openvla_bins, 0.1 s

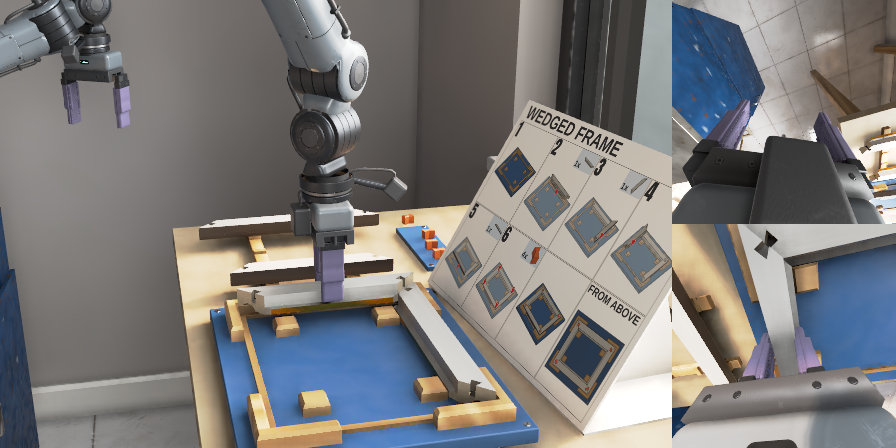R -9 81 1187, 2 94 34, 21 33 -92, 31. L -437 -194 1663, 1 94 34, 94 11 -33, 94. Base. Camera 1317, -1 -94 -34

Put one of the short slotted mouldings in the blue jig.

128 131 129 128 128 128 0 128 128 128 128 128 128 255 128 128 128
